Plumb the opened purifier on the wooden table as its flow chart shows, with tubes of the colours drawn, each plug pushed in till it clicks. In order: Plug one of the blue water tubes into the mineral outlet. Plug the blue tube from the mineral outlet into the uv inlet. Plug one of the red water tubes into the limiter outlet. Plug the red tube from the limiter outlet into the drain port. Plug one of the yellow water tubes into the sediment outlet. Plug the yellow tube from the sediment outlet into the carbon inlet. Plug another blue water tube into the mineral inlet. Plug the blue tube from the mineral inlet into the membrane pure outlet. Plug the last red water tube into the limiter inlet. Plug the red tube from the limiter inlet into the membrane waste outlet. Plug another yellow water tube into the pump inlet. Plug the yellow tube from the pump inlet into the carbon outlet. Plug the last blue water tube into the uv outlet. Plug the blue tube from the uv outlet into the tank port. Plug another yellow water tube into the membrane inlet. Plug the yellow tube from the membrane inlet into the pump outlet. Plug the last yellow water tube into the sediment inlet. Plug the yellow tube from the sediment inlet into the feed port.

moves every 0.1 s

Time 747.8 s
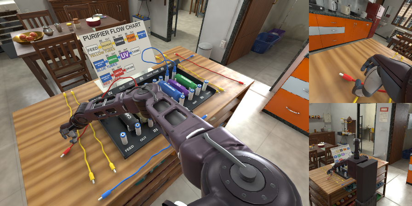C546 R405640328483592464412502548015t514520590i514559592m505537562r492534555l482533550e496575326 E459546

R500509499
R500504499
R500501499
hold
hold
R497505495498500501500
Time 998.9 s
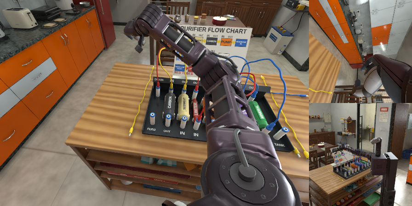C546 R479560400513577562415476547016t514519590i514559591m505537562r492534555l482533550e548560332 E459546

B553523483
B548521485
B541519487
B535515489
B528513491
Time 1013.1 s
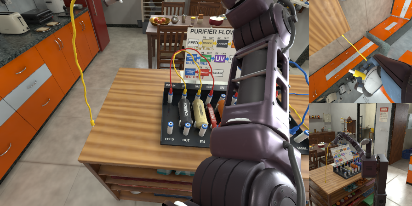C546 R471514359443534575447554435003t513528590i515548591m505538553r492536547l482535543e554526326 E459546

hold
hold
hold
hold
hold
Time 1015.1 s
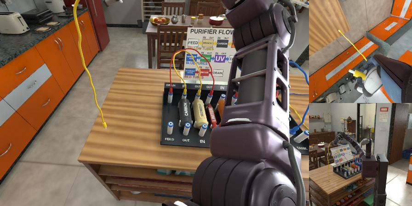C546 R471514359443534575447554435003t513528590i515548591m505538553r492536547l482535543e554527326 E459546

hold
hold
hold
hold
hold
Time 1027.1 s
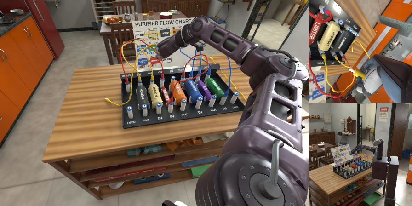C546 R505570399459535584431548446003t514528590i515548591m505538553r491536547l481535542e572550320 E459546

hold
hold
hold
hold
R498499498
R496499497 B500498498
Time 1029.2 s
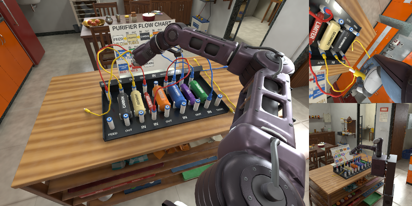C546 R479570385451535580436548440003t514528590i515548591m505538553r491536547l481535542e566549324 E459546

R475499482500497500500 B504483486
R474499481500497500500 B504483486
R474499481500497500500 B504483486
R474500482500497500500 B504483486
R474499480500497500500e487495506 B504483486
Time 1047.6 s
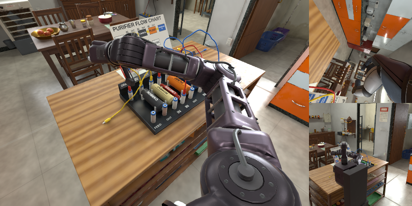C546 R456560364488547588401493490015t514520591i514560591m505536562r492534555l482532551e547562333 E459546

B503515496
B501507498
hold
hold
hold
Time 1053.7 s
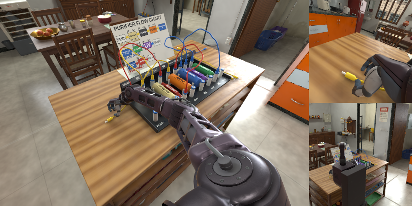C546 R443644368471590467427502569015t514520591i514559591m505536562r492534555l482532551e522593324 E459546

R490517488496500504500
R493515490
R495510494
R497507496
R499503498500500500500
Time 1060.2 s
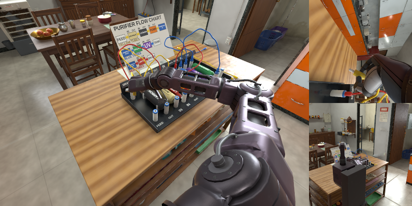C546 R475606372474578556404480482003t515528590i515548591m506538553r491535547l482535543e567570322 E459546

B498498500
B492490499
B484480499
B476470498
B469462498
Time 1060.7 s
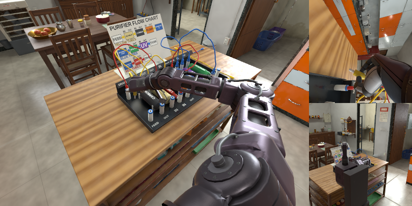C546 R476606372474579556403481482003t515528590i515548591m506538553r491535547l482535543e569570321 E459546

B463455497
B460451497
B459449497
B460450497
B463454497
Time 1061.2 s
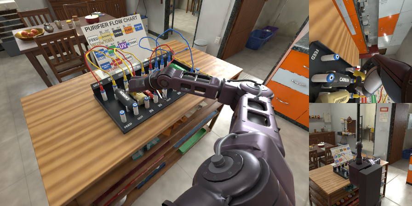C546 R475606372474578556404480482003t515528590i515548591m506538553r491535547l482535543e567570321 E459546

B468460497
R496500498 B473467498
B481477499
B490487499
hold
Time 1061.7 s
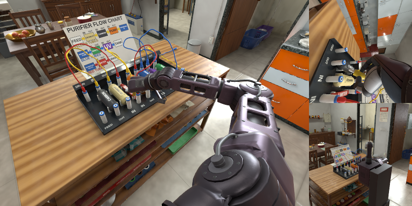C546 R474605371473578556404480482003t515528590i515548591m506538553r491535547l482535543e565570322 E459546

hold
hold
hold
hold
hold
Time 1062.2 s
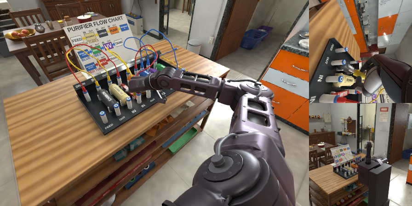C546 R475606372474578556404480482003t515528590i515548591m506538553r491535547l482535543e567570321 E459546

hold
hold
hold
hold
hold
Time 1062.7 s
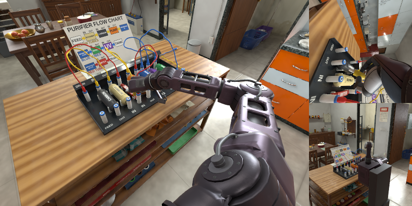C546 R475606372474578556404480482003t515528590i515548591m506538553r491535547l482535543e567570321 E459546

hold
R496500498502499500500
R492501496504498499500
R484503493507497499500
R477504491509496498500
R471506489512495498500
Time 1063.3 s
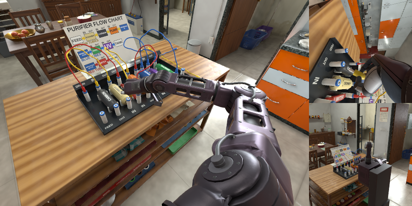C546 R469607370472574562404484477003t515528590i515548591m506538553r491535547l482535543e563574322 E459546

R468508489514494498500
R467511493514494498500
R468513499512495498500t501519489r500501500l500500499
R472517507509496498500
R477519514506498499500
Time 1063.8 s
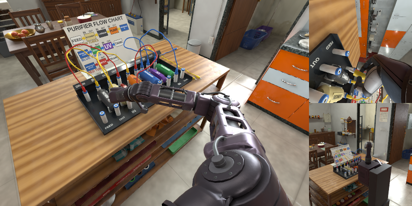C546 R453613369469560573407494465002t514528590i515548591m506538553r491536547l482535543e551585324 E459546

R483518517
R489515516501500500500
R494510511
R497505505
R499502501
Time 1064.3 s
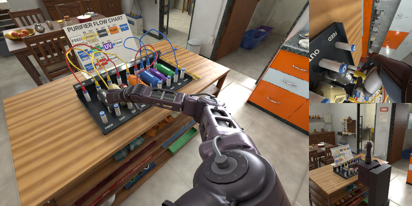C546 R448620376468558575407495464002t513528590i515548591m506538553r491536547l482535542e543587325 E459546

hold
hold
R500499499
hold
R500500499500500503500
R500502499499500506500
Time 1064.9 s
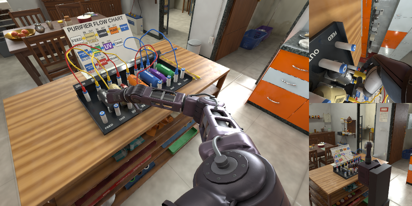C546 R448620376467558575407492464002t513528590i515548591m506538553r491536547l482535542e543587325 E459546

R501503499498500507500
R501503499499500507500t505519489
R500501499500500505500
hold
hold
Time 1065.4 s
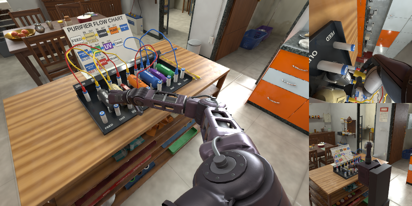C546 R448621377462556574408484464002t514528590i515548591m506538553r491536547l482535542e544588324 E459546

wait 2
R500502498
R501504498
R501505498
R500503499
R499502500
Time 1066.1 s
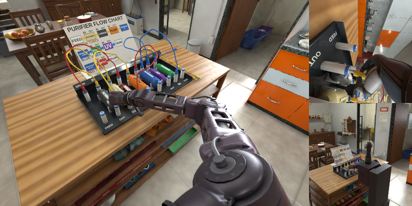C546 R448623376462556574408484464002t514528590i515548591m506538553r491536547l482535542e544588324 E459546

R499501501
R499501501
R499501500
R500501497502500500500
R501501495504501501500
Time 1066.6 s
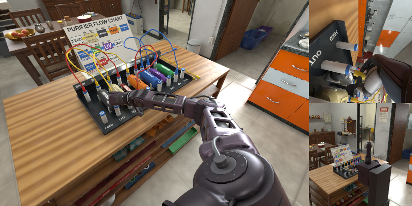C546 R448624377462555574408484464002t514528590i515548591m506538553r491536547l482535542e544589324 E459546

R501502494506501501500
R501502493507501501500
R501502493507501501500
R501502495506501500500
R500501496
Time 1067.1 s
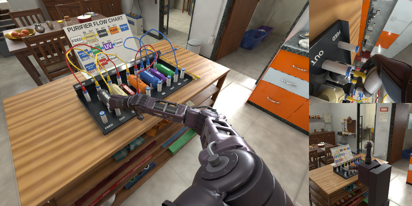C546 R449624375462546580408486464002t513528590i515548591m506538553r491536547l482535542e545596319 E459546

hold
R500501498
hold
hold
hold
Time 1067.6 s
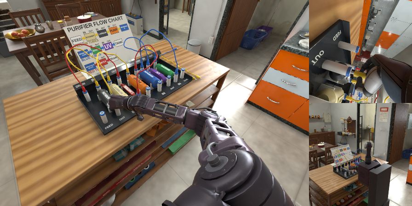C546 R449624375462545581408487464002t513528590i515548591m506538553r491536547l482535542e545597318 E459546

hold
hold
R501503498
R501505498t506519488
R501507498500500500500
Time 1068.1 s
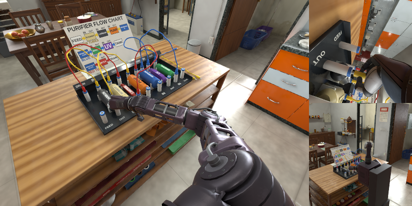C546 R449625375462545581408487464002t513528590i515548591m506538553r491536547l482535542e545597318 E459546

R501508498t504520488i504480487
R501509499
R501510499
R502510500
R502511501
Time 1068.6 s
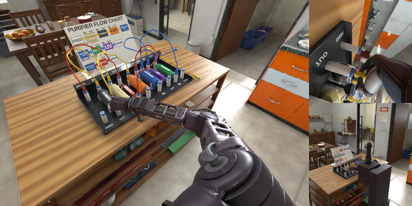C546 R449626375462544581408486464002t511529590i515549592m506538553r491536547l482535542e545598319 E459546

R502511501i505479485
R502509501
R502508500
R502509499
hold
hold
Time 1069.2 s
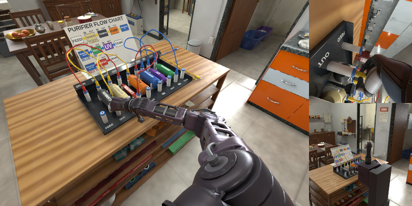C546 R449627375462544581408486464002t511529590i515549592m506538553r491536547l482535542e545598319 E459546

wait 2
R501504499
R500501499
R500499499
R500498499t504515492i503483490
Rt501506497i501494497
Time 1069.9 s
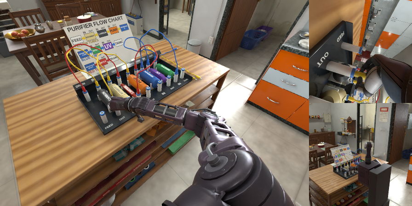C546 R449626375462545581408487464002t512529590i515549592m506538553r491536547l482535542e545598318 E459546

Rt499499500i500501500
Rt499497500i499503500
R500499499t499495500i499504500
Rt500490500i499510499m500499504r500500501l500500501
Rt502493500i499510498m500500505r500498505l500499504
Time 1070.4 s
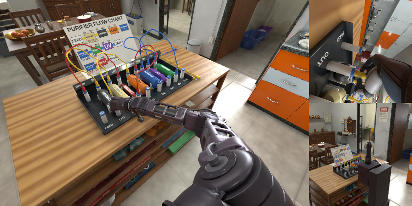C546 R449626375462545581408487464010t511523590i514554592m506538554r491536547l481535543e545598318 E459546

Rt502496500i499506499m500500505r500499504
Rt502500500i500501500m500500505l501499505
Rr500498503
R500500498m500499504r500498503l500500502
R501499495i500499500r500499503l500500501
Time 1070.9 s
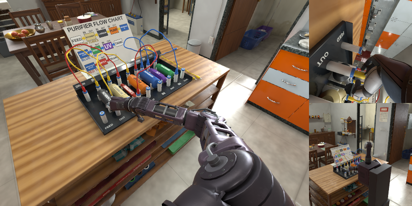C546 R449626375462545581408487464017t513519590i514560591m506537561r492533553l482533548e545598318 E459546

R502496491l500500501
R504493485
R507490480r500501501
R508484479499499500500
R508477480498498500500l501500501
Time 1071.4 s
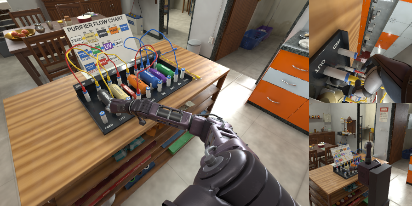C546 R452622367462546580408486464016t514520590i514559591m506537563r492534555l482533549e550600314 E459546

R506467485497496499500
R504458489496493499500
R503451492495491499500
R503449493494491499500e512457519
R503447493494491499500
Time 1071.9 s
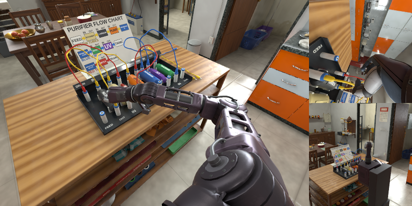C546 R454600361454552572412485454016t514519590i514559591m506537563r492534556l482533550e557584322 E459546

R503447493494490499500
R503446493494490499500
R502447493494491499500
R502448493494491500500
R502453493494491500500
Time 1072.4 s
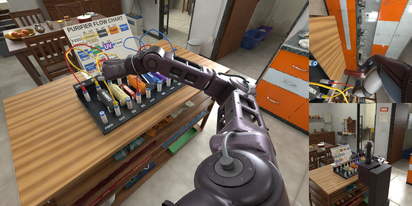C546 R456574358444560557420481443016t514519590i514559591m506537563r492534556l482533550e557569327 E459546

R501464495496493499500
R500476496497496499500
R500488498
hold
hold
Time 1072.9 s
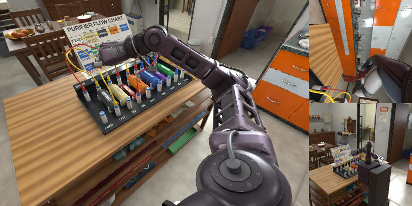C546 R456563356441563551424479438016t514519590i514559591m506537563r492534556l482533550e554566329 E459546

hold
hold
B500497500
B500494500
B500490500
B500487500
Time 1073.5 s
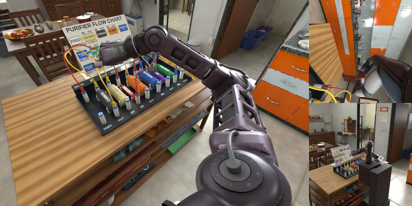C546 R456563356441563551424479438016t514519590i514559591m506537563r492534556l482533550e554566329 E459546

B501484500
B501481499
B501479499
B500475500
B500472500
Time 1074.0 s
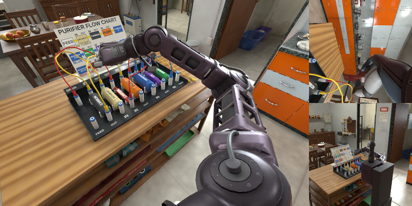C546 R456563356441563551424479438016t514519590i514559591m506537563r492534556l482533550e554566328 E459546

B501469500
R500499499 B501466499
B501464499
B501461500
B501459500
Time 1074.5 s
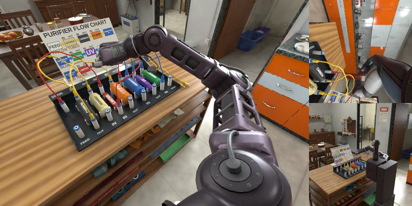C546 R456563356441563551424479438016t514519590i514559591m506537563r492534556l482533550e553566328 E459546

B501455500
B501453499
B501451499
B501449499
B502447500
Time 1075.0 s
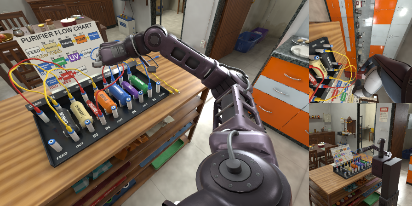C546 R456563356441563551424478438016t514519590i514559591m506537563r492534556l482533550e552566327 E459546

B502446499
B501443499
B501442499
B502440500
B502438499
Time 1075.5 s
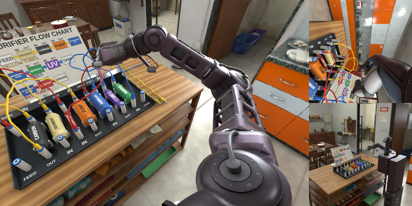C546 R456563356441563551424479438016t514519590i514559591m506537563r492534556l482533550e552566327 E459546

B501437499
B501437499
B502435499
B502435499
B501434500
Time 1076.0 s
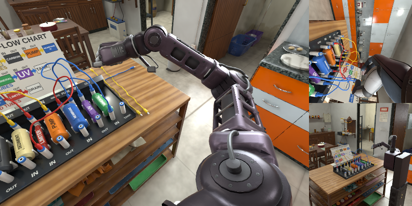C546 R456563356441563551424479438016t514519590i514559591m506537563r492534556l482533550e552566327 E459546

B501433500
B502434499
B502435499
B502433499
B502433499
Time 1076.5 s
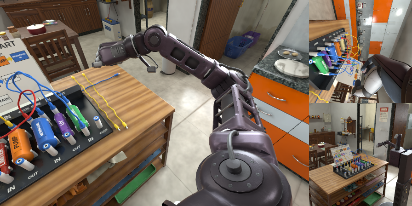C546 R456563356441563551424479438016t514519590i514559591m506537563r492534556l482533550e552566327 E459546

B501435499
B501436499
B502435499
B502436499
B501438499
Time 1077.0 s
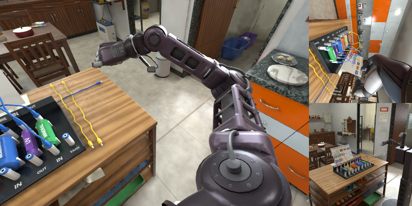C546 R456563356441563551424478438016t514519590i514559591m506537563r492534556l482533550e552566327 E459546

B501438499
B502440500
B502441500
B501443499
B501445499
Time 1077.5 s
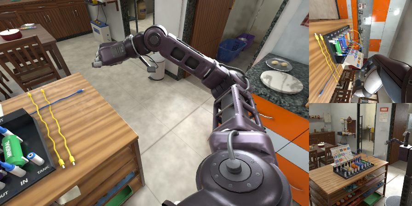C546 R456563356441563551424479438016t514519590i514559591m506537563r492534556l482533550e552566327 E459546

B501446499
B501449500
B501451500
B502453499
B502455499
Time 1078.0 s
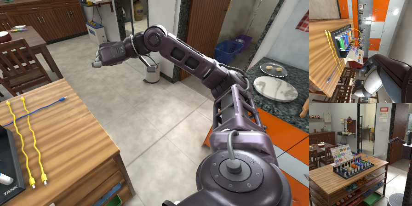C546 R456563356441563551424479438016t514519590i514559591m506537563r492534556l482533550e552566327 E459546

B501458499
B501461500
B501464500
B501466500
B500469499
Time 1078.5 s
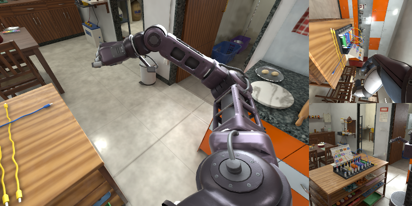C546 R456563356441563551424479438016t514519590i514559591m506537563r492534556l482533550e553566328 E459546

B500472499
B501475500
B501478500
B500480500
B500484500
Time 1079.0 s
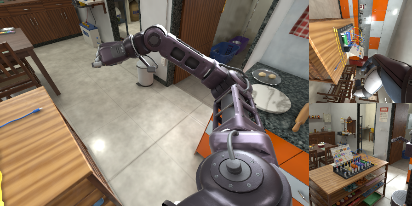C546 R456563356441563551424479438016t514519590i514559591m506537563r492534556l482533550e554566328 E459546

B500488500
B500491499
B500493500
hold
B500498502
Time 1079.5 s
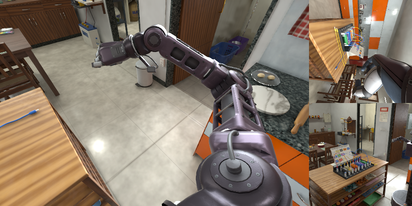C546 R456563356441563551424478438016t514519590i514559591m506537563r492534556l482533550e554566329 E459546

B500495507
B501490514
B501485521
B501481528
B501476535
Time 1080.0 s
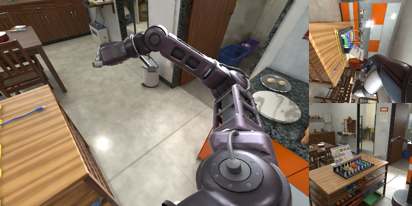C546 R456563356441563551424478438016t514519590i514559591m506537563r492534556l482533550e555566328 E459546

B501472541
B501467548
B502463553
B502459559
B503456564
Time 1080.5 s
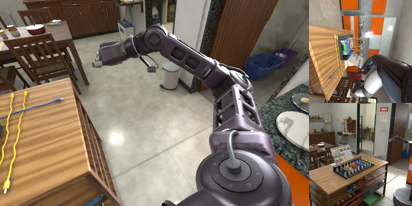C546 R456563356441563551424478438016t514519590i514559591m506537563r492534556l482533550e555566327 E459546

B503453568
B504450572
B504448576
B504445579
B505443582
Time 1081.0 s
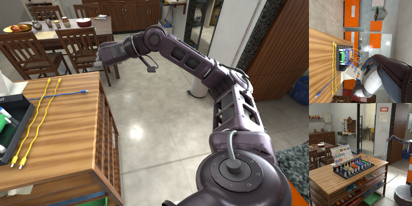C546 R456563356441563551424479438016t514519590i514559591m506537563r492534556l482533550e555566326 E459546

B505442585
B505440587
B505440587
B505440588
B505440588
